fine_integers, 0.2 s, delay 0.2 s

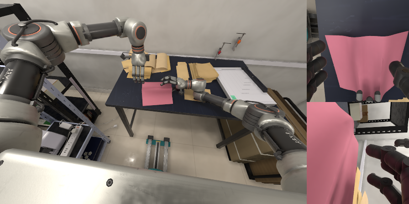R 656 10 837, 0 99 -12, 0 12 99, 64, tips 0 -42 145, 23 19 147, 0 39 146, -23 19 147. L 620 150 929, 0 0 -100, 100 0 0, 85, tips 0 52 145, 23 -50 147, 0 -50 146, -23 -50 147. Camera 124 10 1319, 61 8 -79, 13 -99 0
65630,1029,83704,-34,-23482,-20835,6382,0,-4239,14513,2303,1943,14657,0,3914,14649,-2303,1938,14665,61962,14981,92936,-22245,-22160,18,8490,0,5242,14507,2303,-5018,14682,0,-5019,14645,-2303,-5044,14675

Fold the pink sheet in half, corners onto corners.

66165,1576,81937,1240,-22843,-20506,6419,0,-4271,14513,2303,1935,14670,0,3914,14700,-2303,1900,14679,61975,14975,92921,-22244,-22159,20,8523,0,5249,14519,2303,-4984,14703,0,-4940,14648,-2303,-5097,14637
